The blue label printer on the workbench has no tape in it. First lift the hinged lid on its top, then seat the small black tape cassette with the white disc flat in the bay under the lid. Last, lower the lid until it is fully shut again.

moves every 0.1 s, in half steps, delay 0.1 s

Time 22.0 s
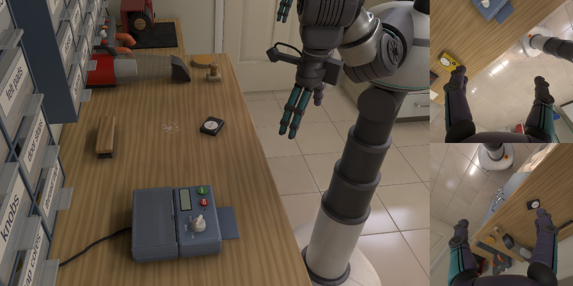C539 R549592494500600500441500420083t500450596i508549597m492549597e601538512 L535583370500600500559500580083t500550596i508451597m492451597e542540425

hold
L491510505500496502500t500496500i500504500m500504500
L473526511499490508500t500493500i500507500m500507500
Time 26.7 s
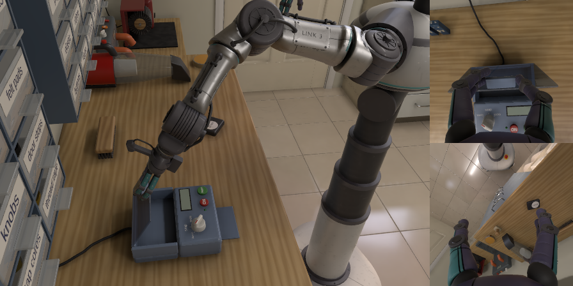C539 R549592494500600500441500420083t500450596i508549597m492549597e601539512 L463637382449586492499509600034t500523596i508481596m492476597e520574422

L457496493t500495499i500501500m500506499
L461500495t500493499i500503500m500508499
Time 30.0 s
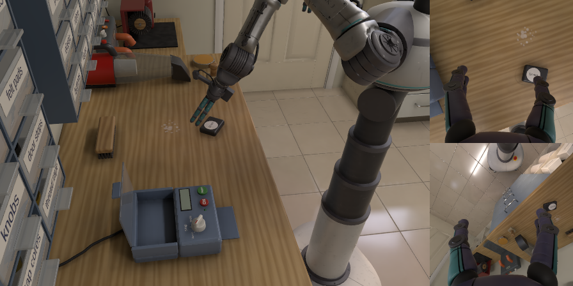C539 R568592510500600500441500420083t500450596i508549597m492549597e620535525 L499643459456588514534502594083t500549596i508452597m492452597e545558466

L547544587502514500500e524520531
L535548572502512500500e514534531
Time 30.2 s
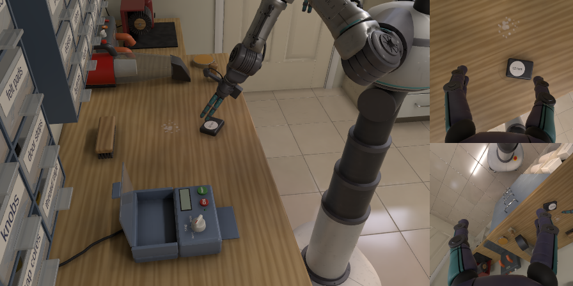C539 R568592510500600500441500420083t500450596i508549597m492549597e620535525 L504648469456588517538502592083t500549596i508452597m492452597e548561470

L520548546504508500500e503538524
L507540523502506500500
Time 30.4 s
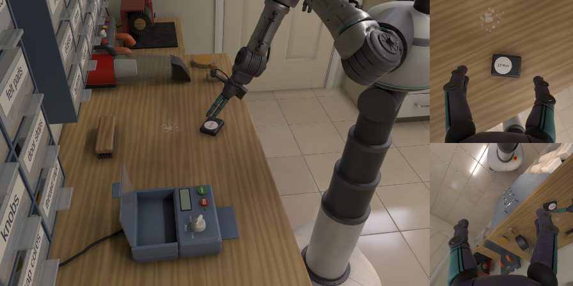C539 R568592510500600500441500420083t500450596i508549597m492549597e620535525 L505652472457588519540500591083t500549596i508452597m492452597e548565473

L501524510
hold
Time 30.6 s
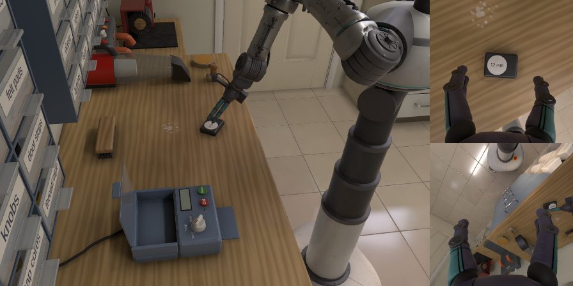C539 R568592510500600500441500420083t500450596i508549597m492549597e620535525 L505655474457588519542500591083t500549596i508452597m492452597e548568474

hold
hold
hold
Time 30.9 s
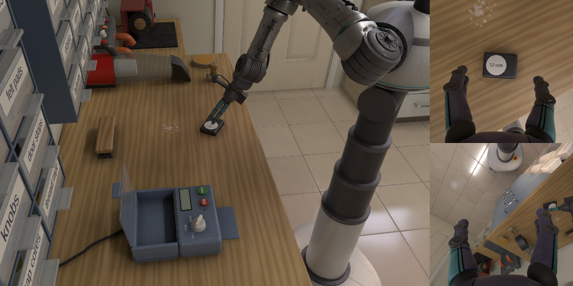C539 R568592510500600500441500420083t500450596i508549597m492549597e620535525 L505655474457588519542500591083t500549596i508452597m492452597e548568474

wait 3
L492516501
L484534504
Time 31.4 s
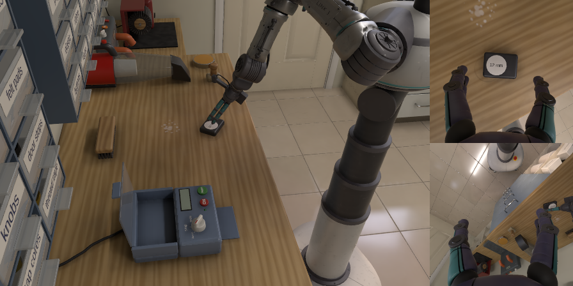C539 R568592510500600500441500420083t500450596i508549597m492549597e620535525 L505655474457588519542500591083t500549596i508452597m492452597e547569474

R500500500 L485544506
L489546505
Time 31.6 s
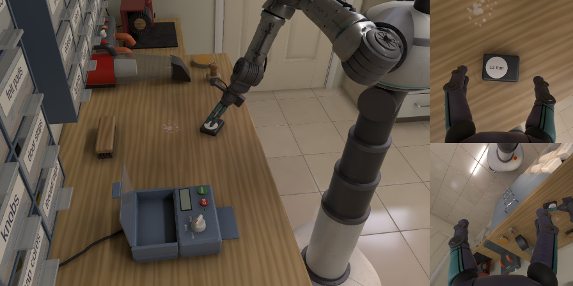C539 R568592510500600500441500420083t500450596i508549597m492549597e620535525 L503661474457588519542500591083t500549596i508452597m492452597e545574474

L491538505
L494528503t500498500i500501500m500501500
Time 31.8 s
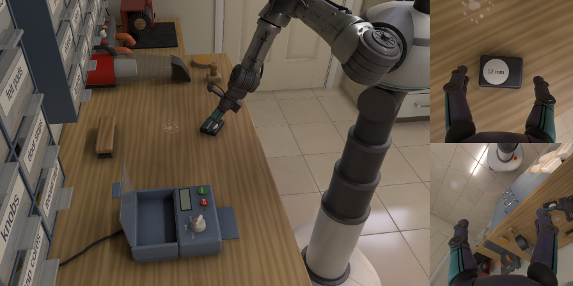C539 R568592510500600500441500420083t500450596i508549597m492549597e620535525 L502666475457588519542500591083t500549596i508452597m492452597e544579475

L498518500t500495500i500505500m500504500
L498510500t500492500i500508500m500508500
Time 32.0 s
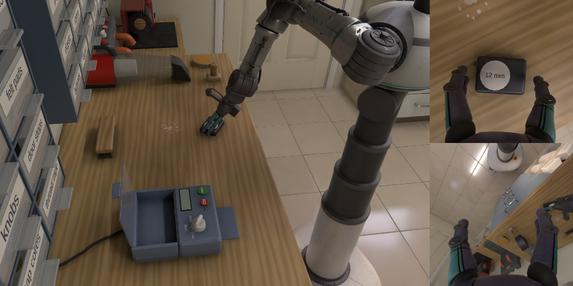C539 R568592510500600500441500420083t500450596i508549597m492549597e620535525 L501668475457588519542500591083t500548596i508453597m492452597e544581475

Lt500490500i500510500m500510500
Lt500491500m500508500
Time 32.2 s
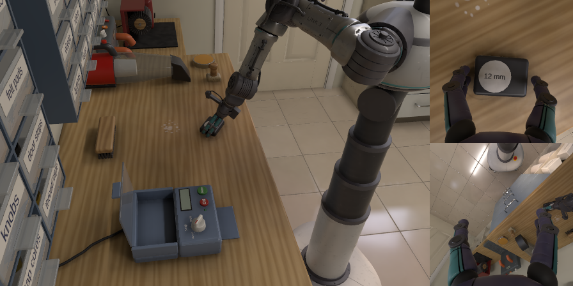C539 R568592510500600500441500420083t500450596i508549597m492549597e620535525 L501669475457588519542500591070t500541596i508460597m492459597e544581475

Lt500496501i500502501m500502501
Lt500489501i500508501m500507501
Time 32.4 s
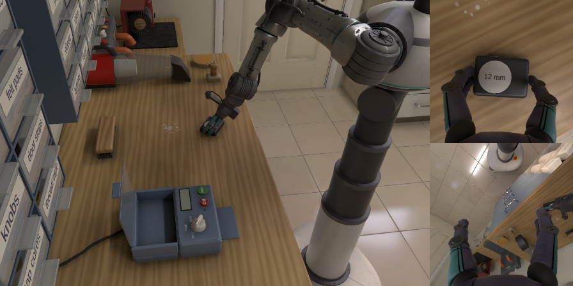C539 R568592510500600500441500420083t500450596i508549597m492549597e620535525 L501669475457588519542500591067t500539596i508461597m492461597e544581475

Lt500481501i500515502m500514502
Lt500481500i500516501m500515501
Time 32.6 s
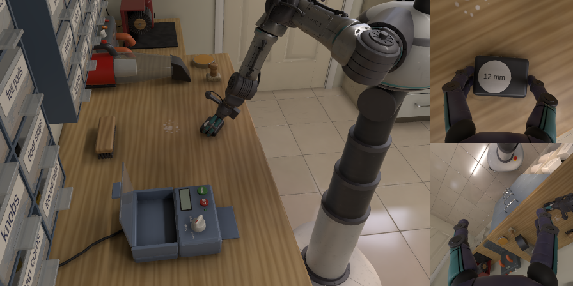C539 R568592510500600500441500420083t500450596i508549597m492549597e620535525 L501669475457588519542500591065t500538597i508461598m492461598e544581475

L500496500t500479499i500518500m500517500
L500480498i500517500
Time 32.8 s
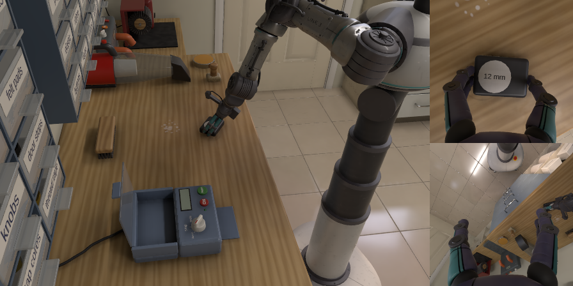C539 R568592510500600500441500420083t500450596i508549597m492549597e620535525 L501668475457588519542500591064t500538597i508462598m492462598e544581475

L497460488502498500500
L489440463504494503500
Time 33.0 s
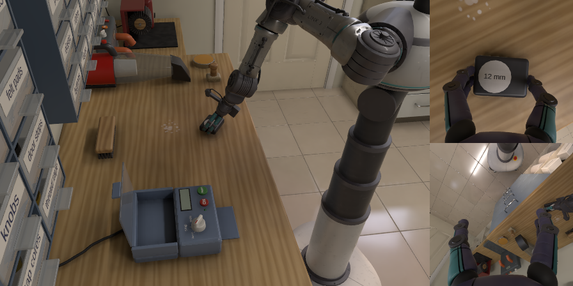C539 R568592510500600500441500420083t500450596i508549597m492549597e620535525 L500663473457588520540499591064t500538597i508462598m492462598e544577474

L482428438505488505500
L476436418507484507500e477448461
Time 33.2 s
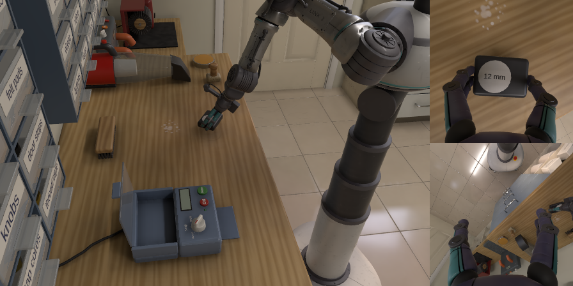C539 R568592510500600500441500420083t500450596i508549597m492549597e620535525 L499656467454587519537499593064t500538597i508462598m492462598e543570471

L472452405507482507500e466464452
L469464397507480507500e459476447
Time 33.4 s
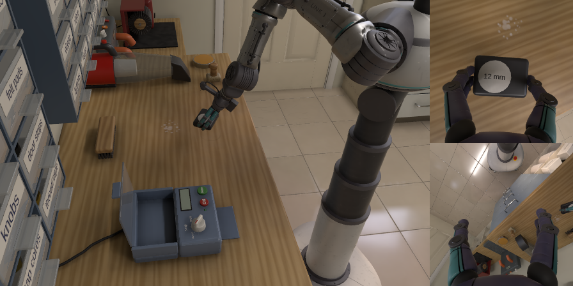C539 R568592510500600500441500420083t500450596i508549597m492549597e620535525 L495651457451585518531497595064t500538597i508462598m492462598e539566466

L469472395507480505500
L469480395504480503500
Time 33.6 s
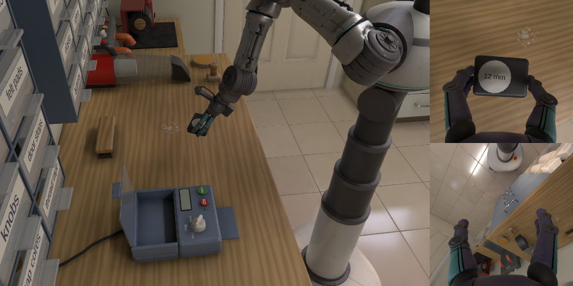C539 R568592510500600500441500420083t500450596i508549597m492549597e620535525 L491647442447583516521495598064t500538597i508462598m492462598e534564459

L467484395502480502500
L467488393502480498500
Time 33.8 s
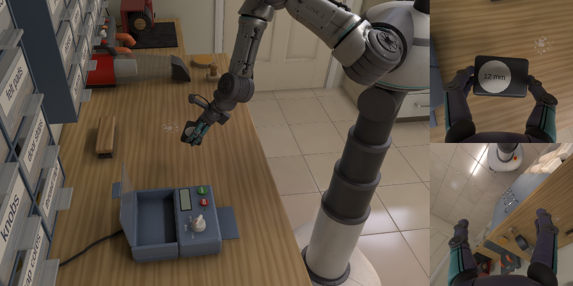C539 R568592510500600500441500420083t500450596i508549597m492549597e620535525 L488646433446583514516494599064t500538597i508462598m492462598e529563451

L469492393500480496500
L469494393497480494500
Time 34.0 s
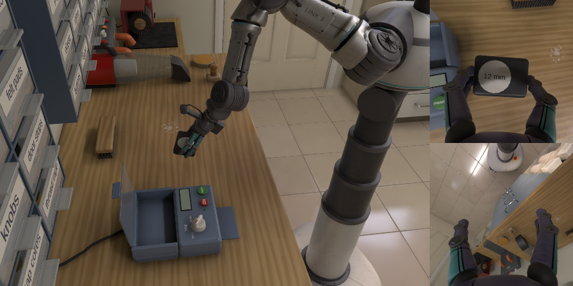C539 R568592510500600500441500420083t500450596i508549597m492549597e620535525 L485645421446584510508494599064t500538597i508462598m492462598e526563442

L467498393495478493500
L467502393495476491500
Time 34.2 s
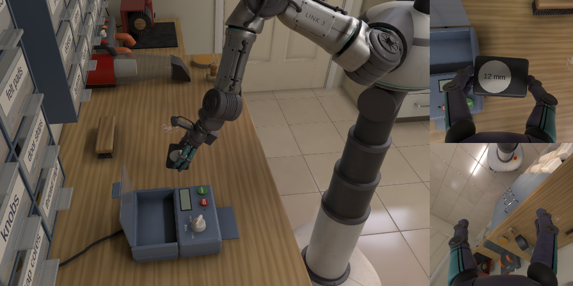C539 R568592510500600500441500420083t500450596i508549597m492549597e620535525 L480645406449586502497495600064t500538597i508462598m492462598e524563433

L467506395493478491500
L470512405493484493500
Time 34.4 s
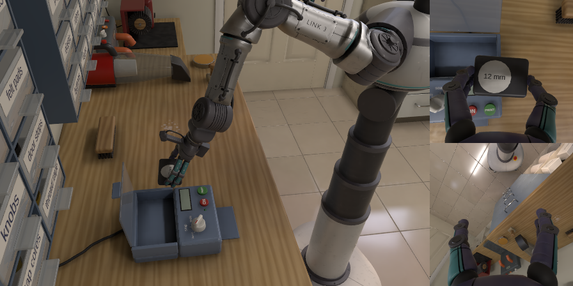C539 R568592510500600500441500420083t500450596i508549597m492549597e620535525 L476646395452588496489498599064t500538597i508462598m492462598e522565424

L476516420495488495500
L483520444
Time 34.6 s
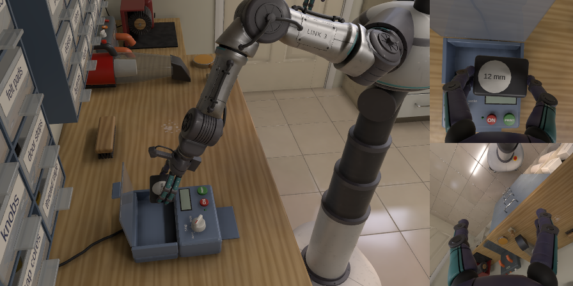C539 R568592510500600500441500420083t500450596i508549597m492549597e620535525 L474648388454588494486500599064t500538597i508462598m492462598e521570418

L490520467
L496512486
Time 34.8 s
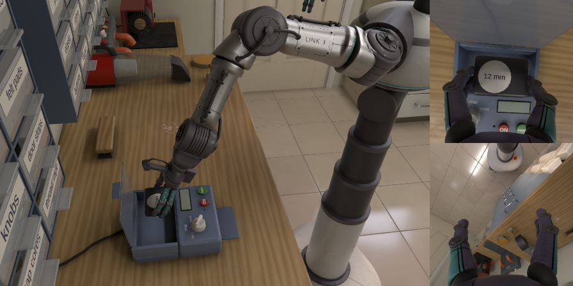C539 R568592510500600500441500420083t500450596i508549597m492549597e620535525 L473650384454589493485500599064t500538597i508462598m492462598e520573416

hold
L500500500
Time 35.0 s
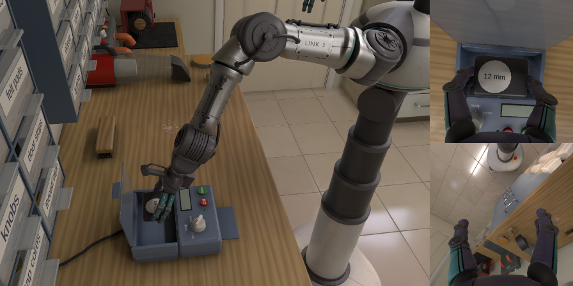C539 R568592510500600500441500420083t500450596i508549597m492549597e620535525 L473651384454588493485500599064t500538597i508462598m492462598e520574415

hold
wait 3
Le499502508
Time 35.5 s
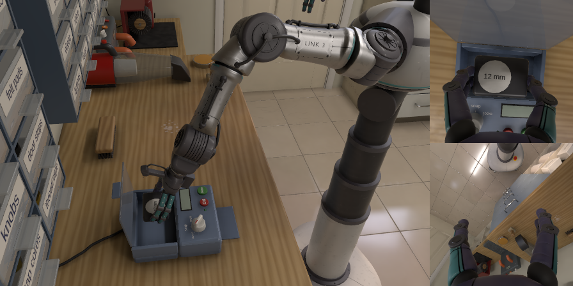C539 R568592510500600500441500420083t500450596i508549597m492549597e620535525 L473651384454588493485500599064t500538597i508462598m492462598e520574415

L502500502
hold
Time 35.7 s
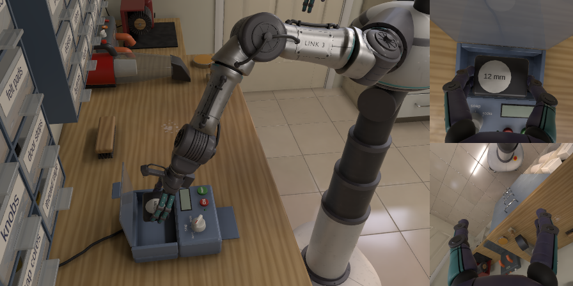C539 R568592510500600500441500420083t500450596i508549597m492549597e620535525 L473651384454588493486500599064t500538597i508462598m492462598e520574416

L500498502
hold
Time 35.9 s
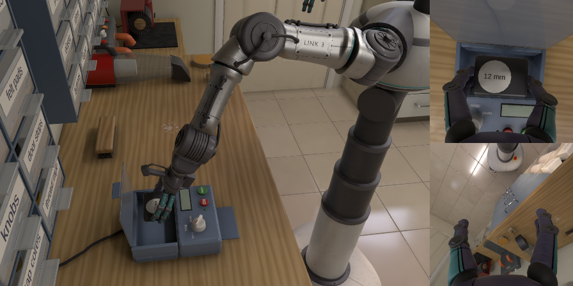C539 R568592510500600500441500420083t500450596i508549597m492549597e620535525 L473651384454588493485500599064t500538597i508462598m492462598e520574416

hold
L498514498
L494530497
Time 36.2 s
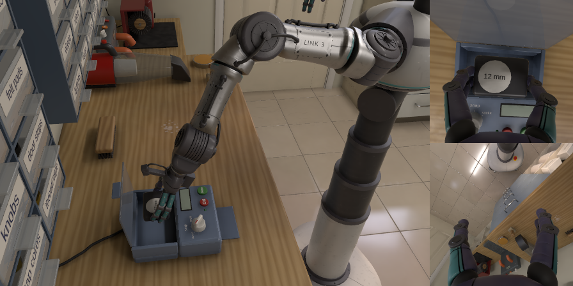C539 R568592510500600500441500420083t500450596i508549597m492549597e620535525 L473652384454588493485500599064t500538597i508462598m492462598e520575416

L496540497
L498544498
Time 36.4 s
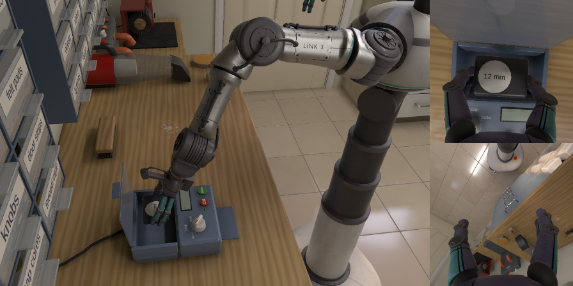C539 R568592510500600500441500420083t500450596i508549597m492549597e620535525 L472655384454588493485500599064t500538597i508462598m492462598e520579415

L500538500
L500528500
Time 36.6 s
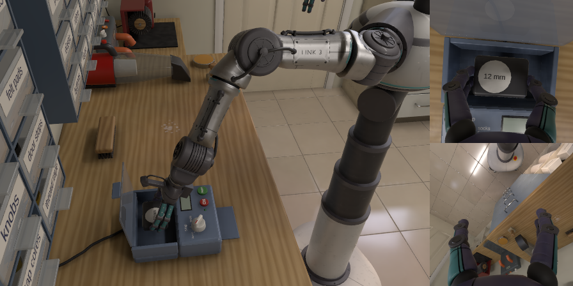C539 R568592510500600500441500420083t500450596i508549597m492549597e620535525 L472661384454588493485500599064t500538597i508462598m492462598e519583413

L500518500
L500510500t500485500i500513501m500512501
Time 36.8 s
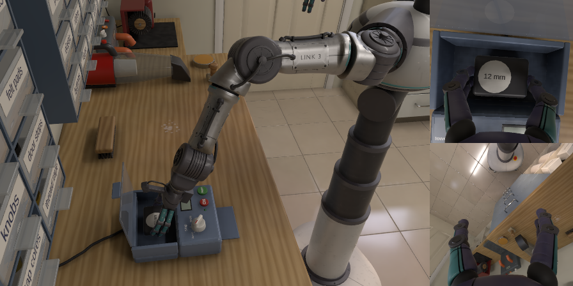C539 R568592510500600500441500420083t500450596i508549597m492549597e620535525 L472663383454588493485500599064t500538597i508462598m492462598e519585413

Lt500495500i500504500m500504500
L502500500t500501500i500499500m500499500
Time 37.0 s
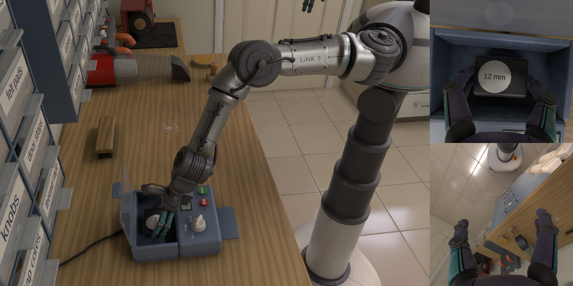C539 R568592510500600500441500420083t500450596i508549597m492549597e620535525 L472664383454588493485500599065t500538597i508462598m492462598e519585413

hold
Li500499500m500499500
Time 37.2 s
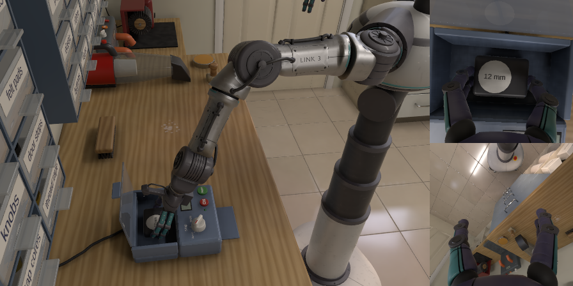C539 R568592510500600500441500420083t500450596i508549597m492549597e620535525 L472664383454588493485500599067t500540597i508460597m492461597e519585413

L500500500t500500501m500499500
Lt500501500i500499500m500499500
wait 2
Lt500502500i500499500
Lm500499500
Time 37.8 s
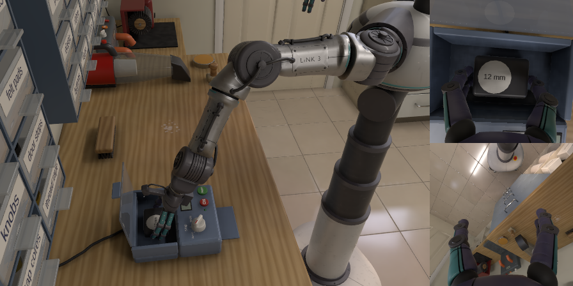C539 R568592510500600500441500420083t500450596i508549597m492549597e620535525 L472664383454588493485500599073t500543597i508458597m492458597e519585413

Lt500502500
Li500499500
L500496500t500502499i500498499m500497499
L500480500t500503499i500496499m500496499
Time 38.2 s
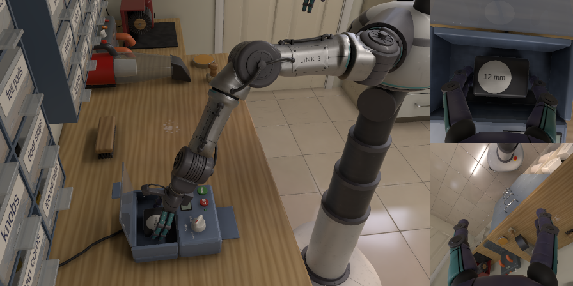C539 R568592510500600500441500420083t500450596i508549597m492549597e620535525 L472664383454588493485500599074t500543597i508458597m492458597e519585413

L500458500t500499500i500500499m500500499
L498430500496504502500t500494500i500505500m500505500
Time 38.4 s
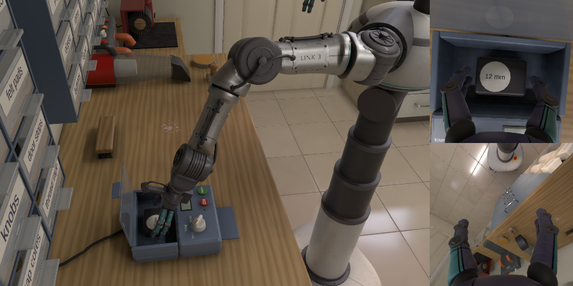C539 R568592510500600500441500420083t500450596i508549597m492549597e620535525 L472657383453588493486500599076t500544596i508457597m492457597e519581413

L496408500494508503500t500490500i500509500m500509500e507434525
L488400501494510503500t500488500i500511500m500511500e508442531
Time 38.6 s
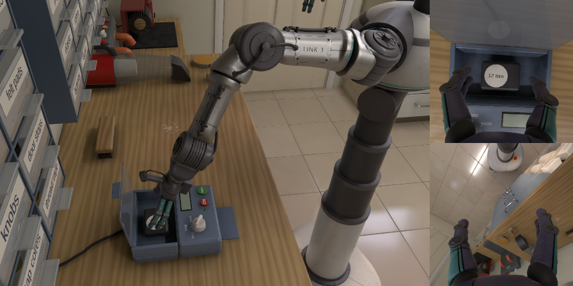C539 R568592510500600500441500420083t500450596i508549597m492549597e620535525 L471646384452588493490502599064t500538596i508462597m492462597e520574416

L480404499492512503500t500497501i500502501m500502501e509456527
L465420496492512503500t500494501i500506501m500506501
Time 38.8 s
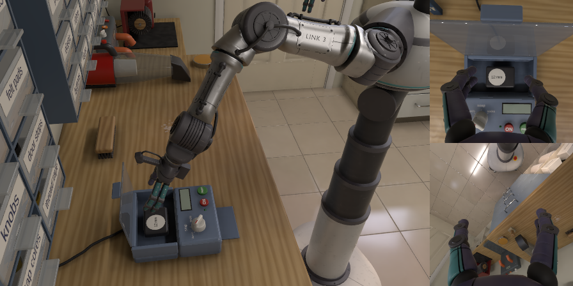C539 R568592510500600500441500420083t500450596i508549597m492549597e620535525 L468636383451587493494505600058t500535597i508465597m492465597e521569419

L455442496494510503500t500505500i500502500m500502500
L457468495496506502500t500501499
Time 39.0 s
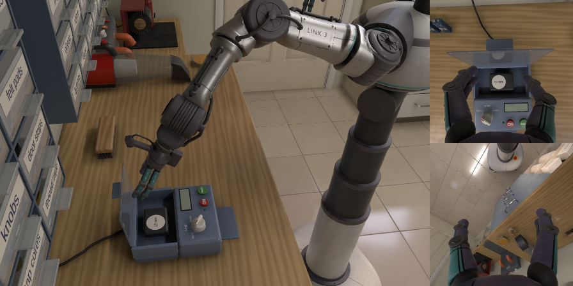C539 R568592510500600500441500420083t500450596i508549597m492549597e620535525 L463631383450586492497507600056t500535597i508468597m492468597e521569420

L465488494496504502500t500499499i500503499m500503499
L481496496t500496499
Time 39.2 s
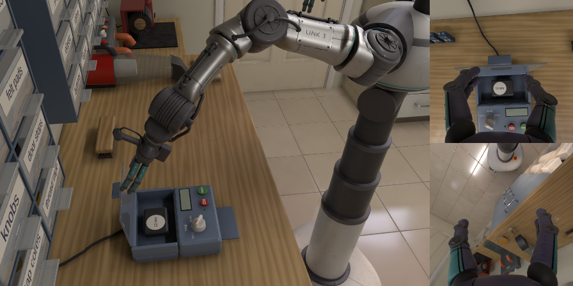C539 R568592510500600500441500420083t500450596i508549597m492549597e620535525 L460630382449586492498508600056t500535596i508468597m492468597e521571419

Lt500498500
L500500500t500490500i500508500m500508500
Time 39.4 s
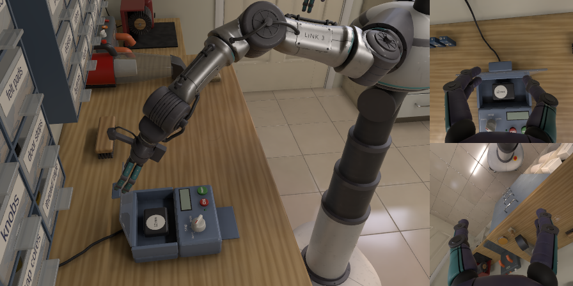C539 R568592510500600500441500420083t500450596i508549597m492549597e620535525 L459630382449586492499508600051t500533596i508470596m492470596e520572419

Lt500499500i500500501m500500501
L498502500t500499499i500499500m500499500
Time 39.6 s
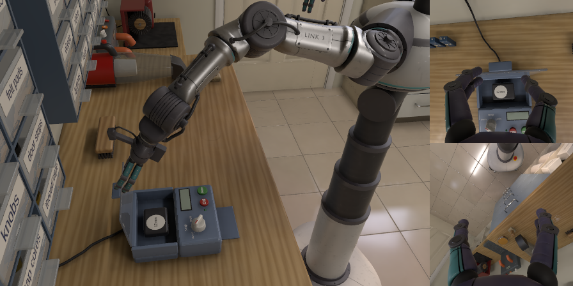C539 R568592510500600500441500420083t500450596i508549597m492549597e620535525 L459630382449586492499508600044t500529596i508473597m492473597e520572419

L486508498t500503500
L473516495t500501500
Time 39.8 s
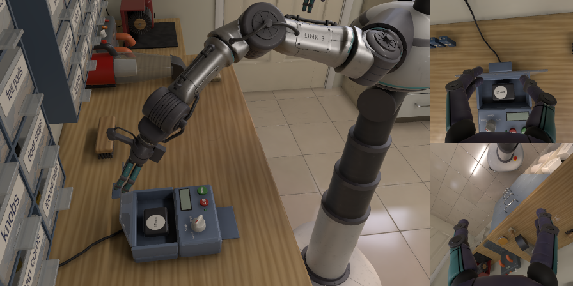C539 R568592510500600500441500420083t500450596i508549597m492549597e620535525 L457631382449586492499508600049t500531596i508470597m492470597e520574418

L475526495
L484528498t500498500i500502500m500502500
